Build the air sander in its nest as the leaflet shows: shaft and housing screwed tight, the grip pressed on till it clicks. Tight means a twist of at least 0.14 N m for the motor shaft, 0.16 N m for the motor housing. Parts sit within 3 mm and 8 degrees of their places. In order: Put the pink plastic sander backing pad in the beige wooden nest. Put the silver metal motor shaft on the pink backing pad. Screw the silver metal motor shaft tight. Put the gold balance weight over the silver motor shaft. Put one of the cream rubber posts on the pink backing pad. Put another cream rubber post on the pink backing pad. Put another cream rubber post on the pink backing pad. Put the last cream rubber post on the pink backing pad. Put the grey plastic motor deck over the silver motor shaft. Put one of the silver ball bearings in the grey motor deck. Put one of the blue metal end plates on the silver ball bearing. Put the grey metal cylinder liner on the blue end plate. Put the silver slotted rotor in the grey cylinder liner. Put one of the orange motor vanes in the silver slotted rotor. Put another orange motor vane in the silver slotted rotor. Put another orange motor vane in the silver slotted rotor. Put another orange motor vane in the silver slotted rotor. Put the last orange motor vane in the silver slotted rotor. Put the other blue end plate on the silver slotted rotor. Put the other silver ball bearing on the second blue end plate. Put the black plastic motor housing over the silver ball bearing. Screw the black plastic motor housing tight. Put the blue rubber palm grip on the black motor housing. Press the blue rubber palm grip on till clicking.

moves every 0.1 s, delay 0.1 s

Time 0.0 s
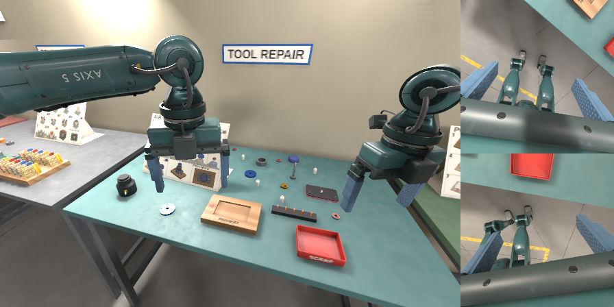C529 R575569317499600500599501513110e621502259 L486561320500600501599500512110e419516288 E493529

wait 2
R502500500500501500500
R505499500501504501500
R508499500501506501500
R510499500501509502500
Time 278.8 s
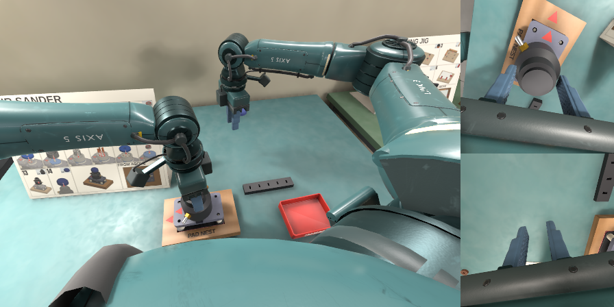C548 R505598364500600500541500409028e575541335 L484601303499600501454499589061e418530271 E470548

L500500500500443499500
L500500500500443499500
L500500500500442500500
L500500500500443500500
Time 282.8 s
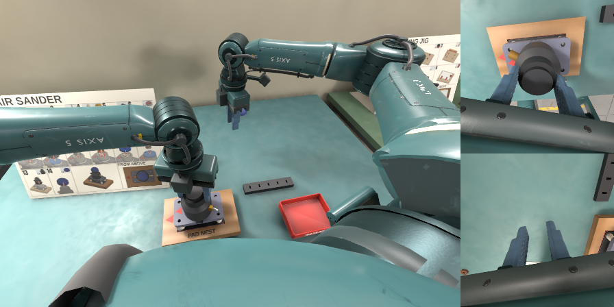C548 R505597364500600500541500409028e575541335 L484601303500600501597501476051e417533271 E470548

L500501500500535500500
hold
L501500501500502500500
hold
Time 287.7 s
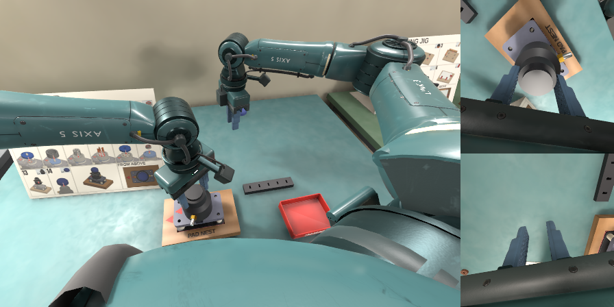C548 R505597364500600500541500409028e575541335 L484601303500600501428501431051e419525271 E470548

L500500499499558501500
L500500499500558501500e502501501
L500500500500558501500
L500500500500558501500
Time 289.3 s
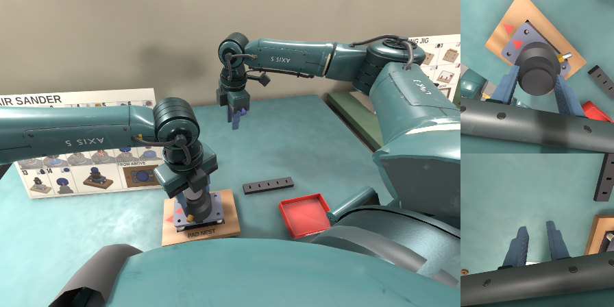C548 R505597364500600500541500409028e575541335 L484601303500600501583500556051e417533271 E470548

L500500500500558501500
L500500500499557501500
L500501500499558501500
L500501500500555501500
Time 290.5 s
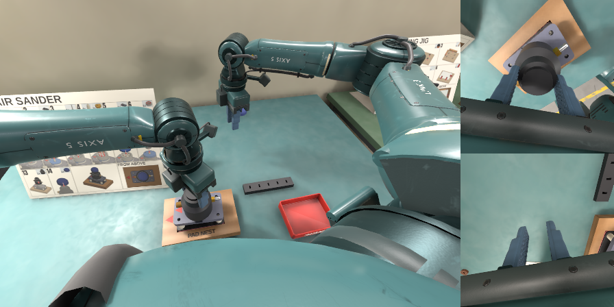C548 R505597364500600500541500409028e575541335 L484602303500600502574501432051e417534271 E470548

L501500500500500500500
hold
R501501506500504500540 L500496500
R502504516500511501540 L500488500
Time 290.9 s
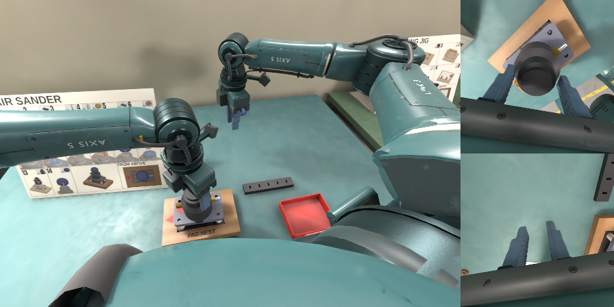C548 R505597364500600500541500409028e575541335 L484602303500600501573501432062e417535271 E470548

R504507528499521503540 L497481499500499500500
R505510539499530506540 L491480495500497500500
R506512546499535510532 L481484488500494500500
R506513548501536512500 L470488481500490500500e471488480
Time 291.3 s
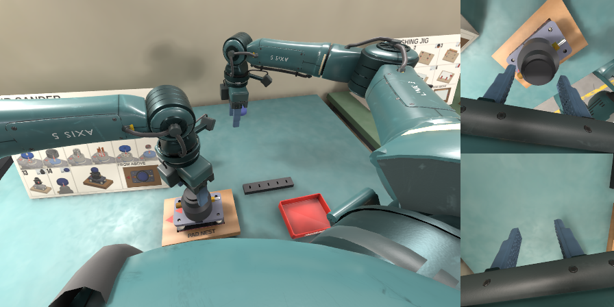C548 R507600375495600499515500401054e573543336 L482595302500600501575501433062e415531270 E470548

R506513548503536514500 L462492475499488500500
R506513546505535515500 L458496472499486500500
R506513545507534516500 L456500471499486500500
R505513543509532515500 L456502472499486500500
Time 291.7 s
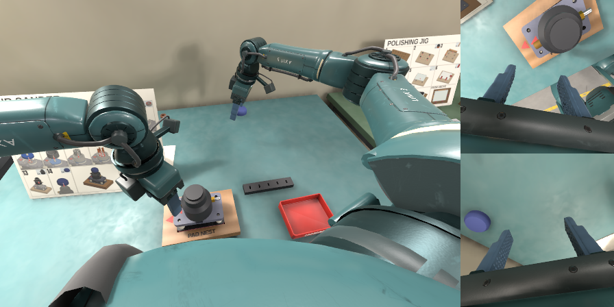C548 R508605392480598506470500405077e573547336 L470592294500600501583501444062e401528259 E470548

R505513541511531514500 L456503472499486500500
R504513539513530514500 L456504471499486500500
R504514539516529513500 L456505471499486500500e472501450
R504514538517528511500e496508500 L457506472499486500500
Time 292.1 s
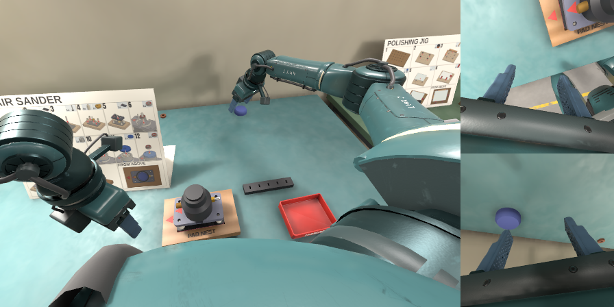C548 R511611412468589534427500432077e574552335 L450593281500600501593500464062e387529241 E470548

R503515535517526510500 L459506473500486500500
R502514532517524509500 L461507474500487500500
R501516526515520506500 L467508478499489500500
R500515518512514504500 L475507484499492501500
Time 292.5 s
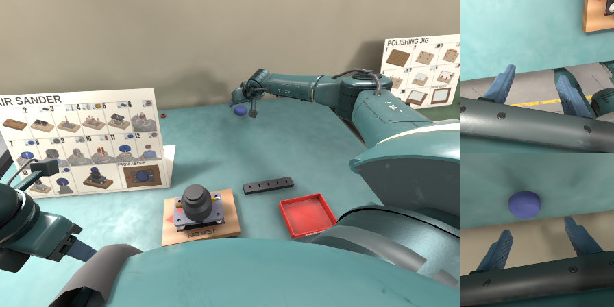C548 R512617425474575561408500461077e571556335 L435595271500600501598500481062e378531218 E470548

R500512511508508502500 L485504490499495501500
L493502496
R499500501501501500500
L500500500500500500500
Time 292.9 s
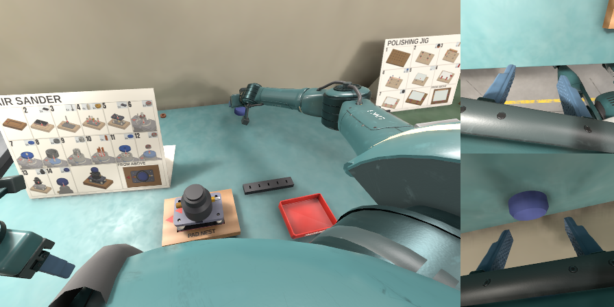C548 R513622432483564575402500478077e565561335 L425597265500600500600500492062e376533209 E470548

hold
R501505501
R504514501
R505521501
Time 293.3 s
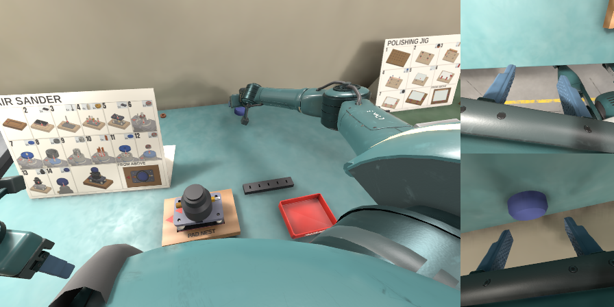C548 R513622432484564575402500478077e565562335 L425597264500600500600500492062e376533209 E470548

R504520501
R501514500
hold
R500501500
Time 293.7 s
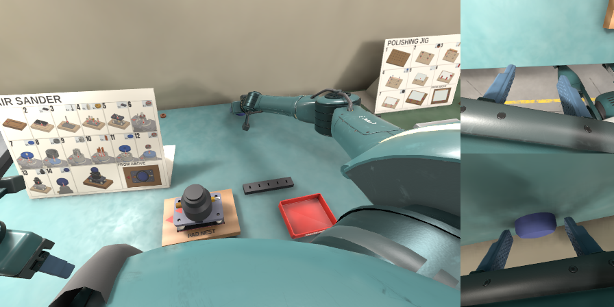C548 R514630433484564575402500478077e562566334 L425597264500600500600500492062e376533208 E470548

hold
R500500500500500500460
R500500500500500500460
R500500500500500500460
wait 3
R500500500500500500460
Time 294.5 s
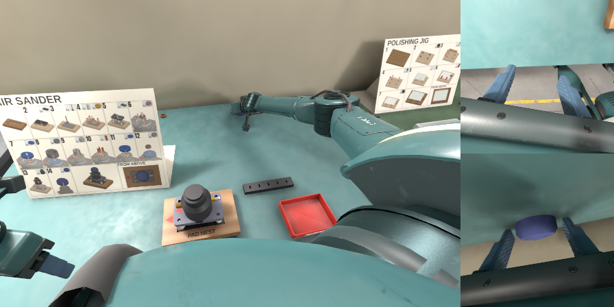C548 R514630433484564575402500478068e562566334 L425597265500600500600500492062e376533209 E470548

R500500500500500500460
R500501500500500500490
R500500500500500500490
R500500500500500500490
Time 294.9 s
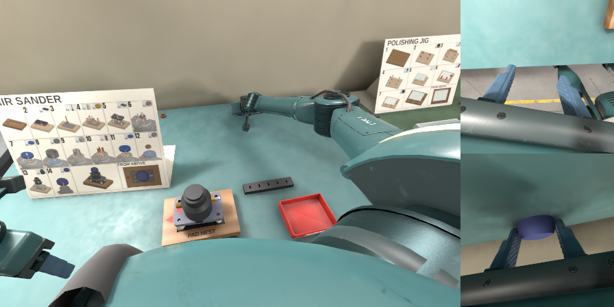C548 R514630433484564575402500478051e562566334 L425597265500600500600500492062e376533209 E470548

R500500500500500500490
hold
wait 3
R500493500
R499485498
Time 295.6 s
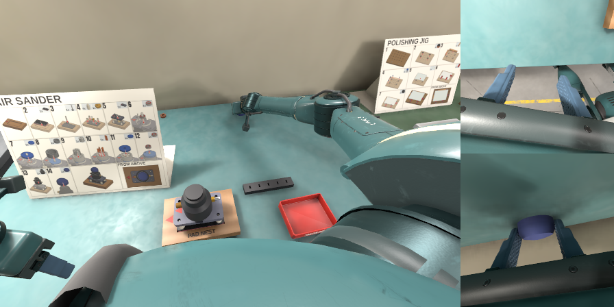C548 R514630433484564575402500478049e562566334 L425597265500600500600500492062e376533209 E470548

R497479490500496501500
R495479479500490501500
R492479466500484500500
R488480455500480500500e542480491
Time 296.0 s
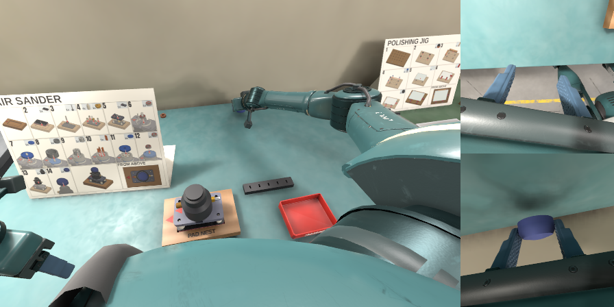C548 R513622427477564573405500470049e570562333 L425597265500600500600500492062e376533208 E470548

R486480449500477500500
R486480447499476500500
R486481446499475500500
R486482446500475501500
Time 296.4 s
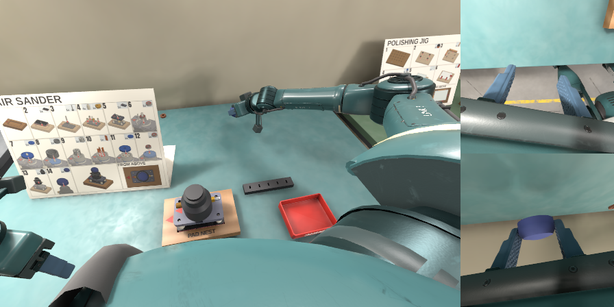C548 R508614406455564562419500441049e587554329 L425597265500600500600500492062e376533209 E470548

R485482446500475501500
R485483446500475500500
R485483446500475500500
R486484446500475500500
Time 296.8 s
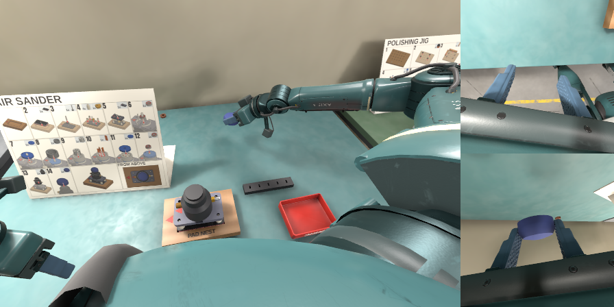C548 R502607384437564543444501417049e597547324 L425597265500600500600500492062e376533209 E470548

R485484446500475500500
R485484446500475500500
R485484446500475500500
R485485446499475500500
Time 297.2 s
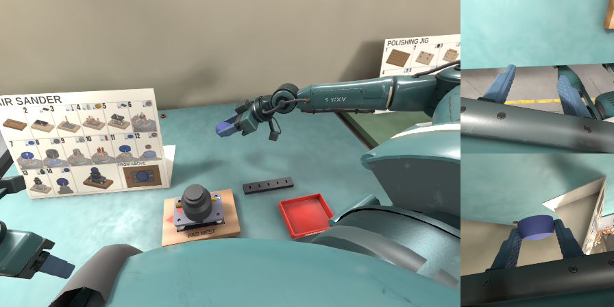C548 R497600362426564519476501403049e602544320 L425597265500600500600500492062e376533209 E470548

R485486445499475500500
R485487445500474501500
R485487445500474501500
R485487445500474500500e490499509
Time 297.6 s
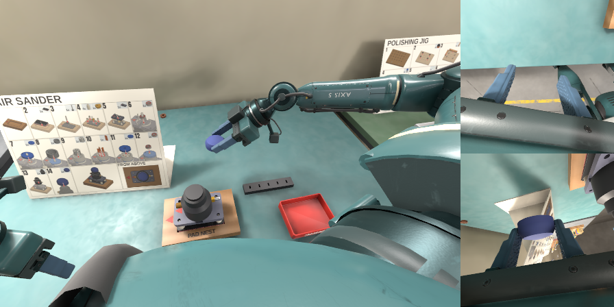C548 R491595339424564491512500401049e603544319 L425597265500600500600500492062e376533209 E470548

R485488445500475500500e485498512
R485490445500475500500e483499514
R486493447499476500500e478501516
R487496452499478500500
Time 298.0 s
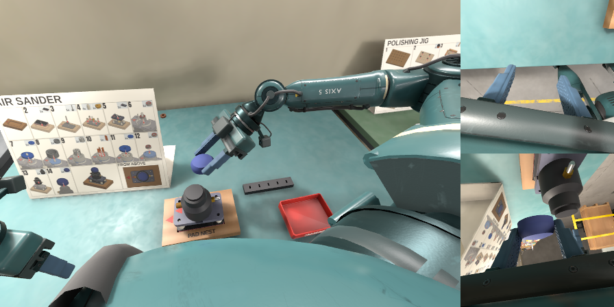C548 R485590316432564465546501411049e598544324 L425597265500600500600500492062e376533209 E470548

R490501463500483500500
R494505475500489500500
R498504488500494500500
R499502496
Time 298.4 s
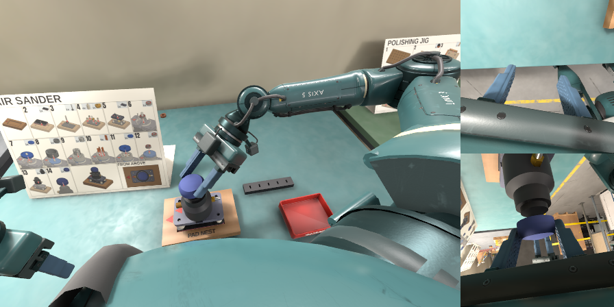C548 R482590303441564451564500423050e590545329 L425597265500600500600500492062e376533209 E470548

R500500500500500500490
R500500500500501500490
R500500501500500500490
R500500501500500500490
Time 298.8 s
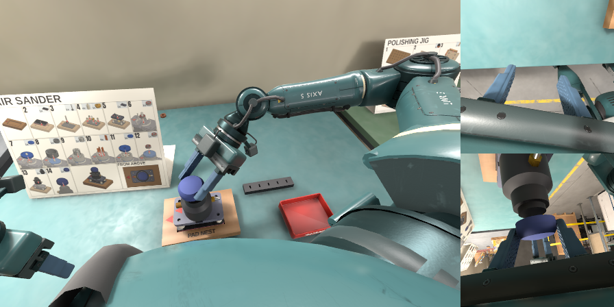C548 R482591302442564451565500424055e589545329 L425597265500600500600500492062e376533209 E470548

R500500500
hold
hold
hold
R500503502
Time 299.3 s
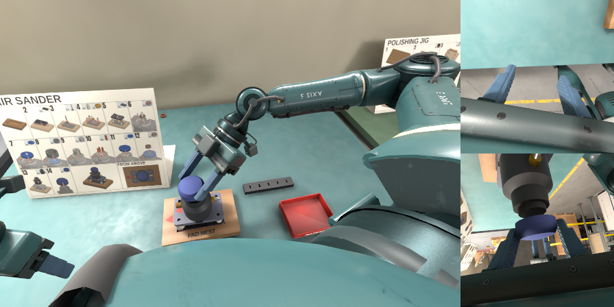C548 R482591302442564450565500424056e589545329 L425597265500600500600500492062e376533208 E470548

R501507503
R501508502
R501506501
R500505500
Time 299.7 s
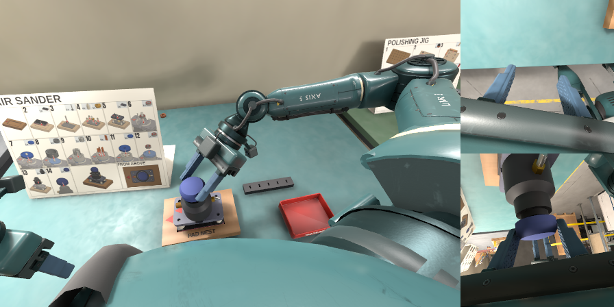C548 R482593303442564450565500424056e589546329 L425597264500600500600500492062e376533208 E470548

R500505500
hold
hold
hold
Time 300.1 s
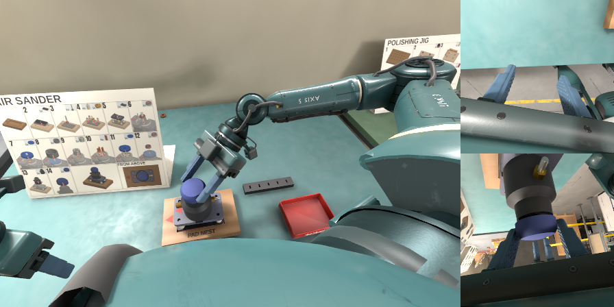C548 R482595303442564450565500424056e589547329 L425597265500600500600500492062e376533209 E470548

hold
R500501500
R500503500
hold
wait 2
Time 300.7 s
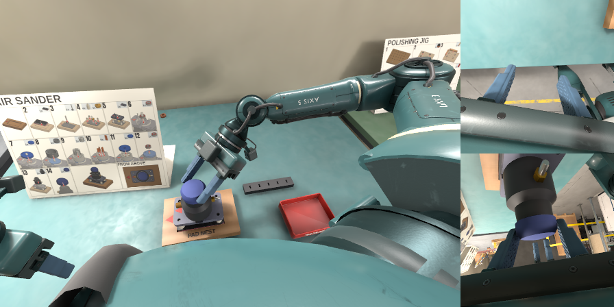C548 R482596303442564450565500424056e589547329 L425597265500600500600500492062e376533208 E470548

R500500500500500500510
hold
hold
hold
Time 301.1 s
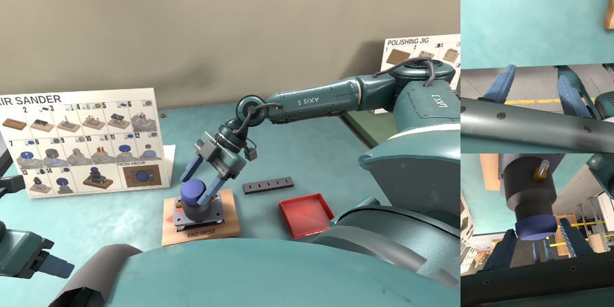C548 R482596303442564450565500424066e589547329 L425597265500600500600500492062e376533208 E470548

R500500500502500498500
R500500501505500494500
R500500500508500490500
R501500500512500485500
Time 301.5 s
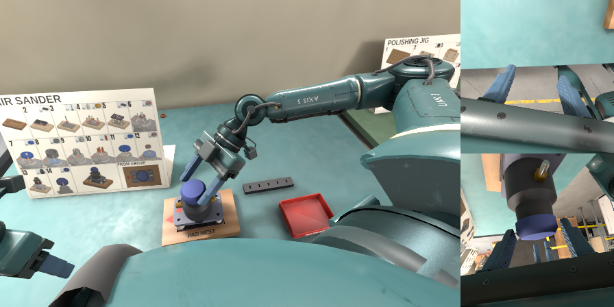C548 R482596303444568453565500424066e587546330 L425597264500600500600500492062e376533208 E470548

R501500500514500482500e472477513
R501501501516500481500
R500502501516500481500
R501502501516500480500e454473510
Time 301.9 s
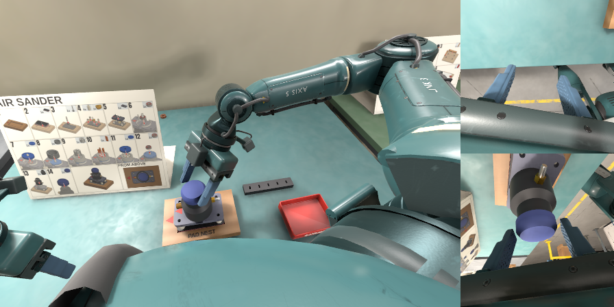C548 R483597303462587468565500424066e577539335 L425598265500600500600500492062e376533209 E470548

R500501501516500481500
R500502500516500481500
R500502500513500484500
R501501500510499488500
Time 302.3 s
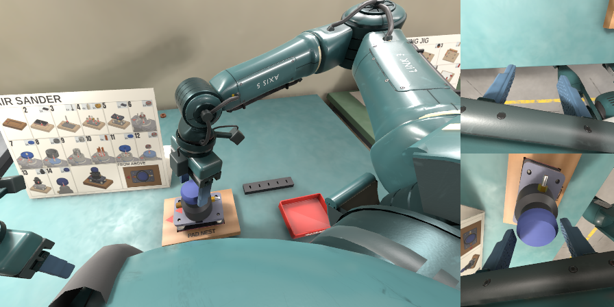C548 R483597304488599490565500424066e558527338 L425597265500600500600500492062e376533209 E470548

R501501501506500493500
hold
hold
hold
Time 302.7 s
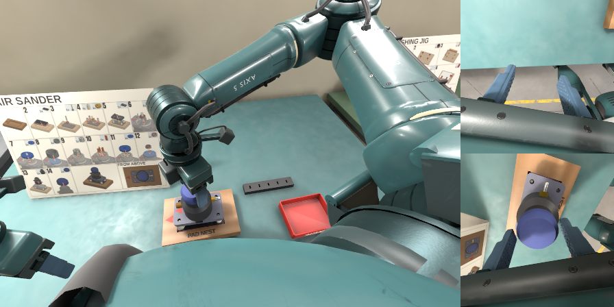C548 R483597304500600500565500424066e548524337 L425597265500600500600500492062e376533209 E470548

R500500499
R500500499500499500460
R500500500500500500460
R500500500500500500460
R500500500500500500490
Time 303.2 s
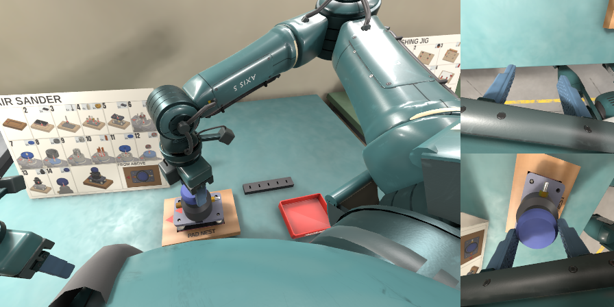C548 R483597304500600500565500424057e548524337 L425597265500600500600500492062e376533209 E470548

R500500500500500500490
R500500500500500500490
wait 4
R500503500
R500506500
R500509500
R500512500
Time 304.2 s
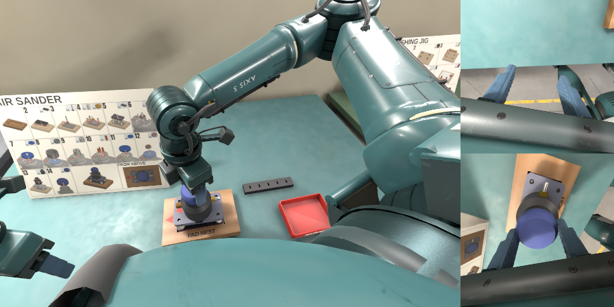C548 R483597304500600501565501424056e548524338 L425597265500600500600500492062e376533209 E470548

hold
R500512500
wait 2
R500506500
R500500500
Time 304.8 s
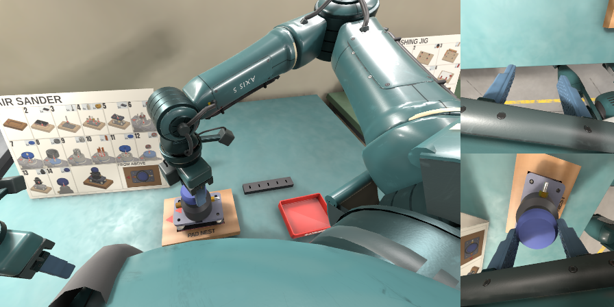C548 R483598304499600501565501424056e548525338 L425597265500600500600500492062e376533209 E470548

R500498500
R500497500
hold
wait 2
R500497500500500500514
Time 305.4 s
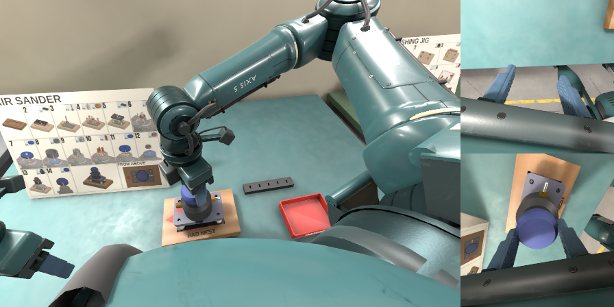C548 R483597304500600500565500424056e548524337 L425597264500600500600500492062e376533208 E470548

hold
hold
hold
R500498500
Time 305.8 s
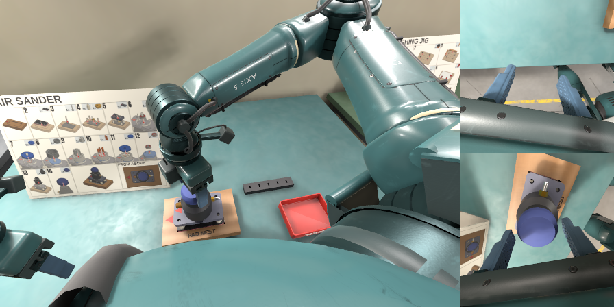C548 R483596304499600500565501424070e549524337 L425597265500600500600500492062e376533209 E470548

R500491500
R504486501
R510485503500502500500
R519487505500505500500
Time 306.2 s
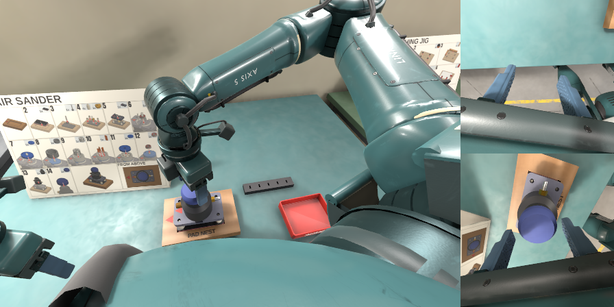C548 R484593304500600500565500424070e550523337 L425597265500600500600500492062e376533209 E470548

R530490508500507500500e535494496
R539494510500509499500e545497494
R544497511500510499500e552503491
R544500511500511500500e555509488
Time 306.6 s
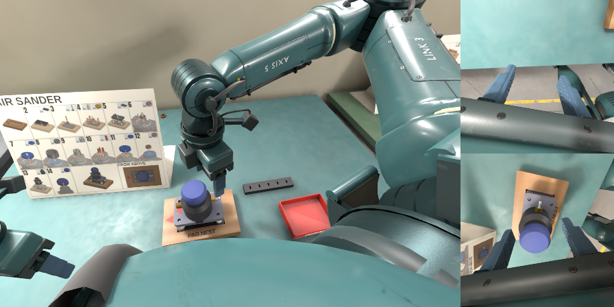C548 R495589307500600500557500418070e564521336 L425597265500600500600500492062e376533209 E470548

R542502511500510500500e552511485
R534504509500508499500e541510486
R525505507500506499500e528509488
R515504504e517505492
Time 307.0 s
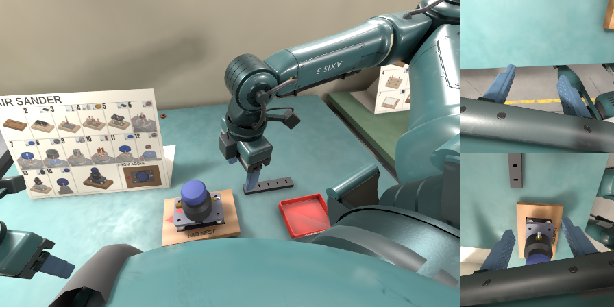C548 R512590311499600500546500411070e584525330 L425598265500600500600500492062e376533208 E470548

hold
hold
hold
hold
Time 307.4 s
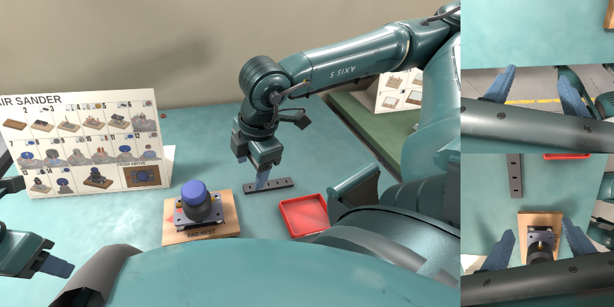C548 R516591312500600500543500410070e589526328 L425597265500600500600500492062e376533209 E470548

hold
hold
hold
hold
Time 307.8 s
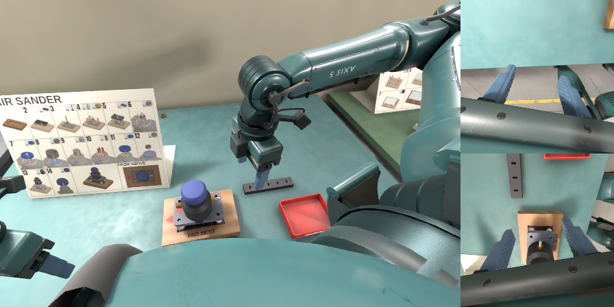C548 R516591313500600500543500410070e589526328 L425597265500600500600500492062e376533209 E470548

hold
hold
hold
